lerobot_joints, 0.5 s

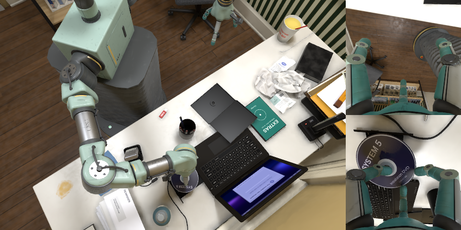R joints 108 55 -125 98 -110 81 81, 500 -377 58, 4 -5 -100, -43 90 -6, 52, tips 0 -35 137, 29 17 136, -29 17 136. L joints 105 48 -86 106 -121 126 -75, 465 245 233, 0 0 -100, 0 -100 0, 142, tips 0 82 147, 71 -41 147, -71 -41 147. Torso joints 254. Base. Camera 490 -482 1065, -10 31 -95, 95 30 -1
{"right_j1.pos": 107.9, "right_j2.pos": 55.2, "right_j3.pos": -125.0, "right_j4.pos": 98.0, "right_j5.pos": -109.7, "right_j6.pos": 81.5, "right_j7.pos": 81.2, "right_grip.pos": 36, "right_thumb_x.pos": 0.0, "right_thumb_y.pos": -34.6, "right_thumb_z.pos": 136.6, "right_index_x.pos": 28.7, "right_index_y.pos": 17.1, "right_index_z.pos": 135.6, "right_middle_x.pos": -28.8, "right_middle_y.pos": 16.7, "right_middle_z.pos": 136.1, "left_j1.pos": 105.1, "left_j2.pos": 47.6, "left_j3.pos": -86.4, "left_j4.pos": 105.9, "left_j5.pos": -120.7, "left_j6.pos": 126.2, "left_j7.pos": -74.6, "left_grip.pos": 100, "left_thumb_x.pos": 0.0, "left_thumb_y.pos": 82.0, "left_thumb_z.pos": 146.6, "left_index_x.pos": 71.1, "left_index_y.pos": -41.1, "left_index_z.pos": 146.5, "left_middle_x.pos": -71.1, "left_middle_y.pos": -41.1, "left_middle_z.pos": 146.5, "t1.pos": 253.8, "forward.pos": 0.0, "left.pos": 0.0, "turn_left.pos": 0.0}

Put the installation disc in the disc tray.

{"right_j1.pos": 103.5, "right_j2.pos": 58.1, "right_j3.pos": -124.5, "right_j4.pos": 99.4, "right_j5.pos": -112.6, "right_j6.pos": 76.1, "right_j7.pos": 57.2, "right_grip.pos": 26, "right_thumb_x.pos": 0.0, "right_thumb_y.pos": -30.4, "right_thumb_z.pos": 134.9, "right_index_x.pos": 23.9, "right_index_y.pos": 14.1, "right_index_z.pos": 133.6, "right_middle_x.pos": -24.0, "right_middle_y.pos": 13.6, "right_middle_z.pos": 134.1, "left_j1.pos": 104.9, "left_j2.pos": 47.6, "left_j3.pos": -86.4, "left_j4.pos": 105.9, "left_j5.pos": -120.7, "left_j6.pos": 126.1, "left_j7.pos": -74.5, "left_grip.pos": 100, "left_thumb_x.pos": 0.0, "left_thumb_y.pos": 82.0, "left_thumb_z.pos": 146.6, "left_index_x.pos": 71.1, "left_index_y.pos": -41.1, "left_index_z.pos": 146.5, "left_middle_x.pos": -71.1, "left_middle_y.pos": -41.1, "left_middle_z.pos": 146.5, "t1.pos": 254.6, "forward.pos": 0.0, "left.pos": 0.1, "turn_left.pos": 0.0}
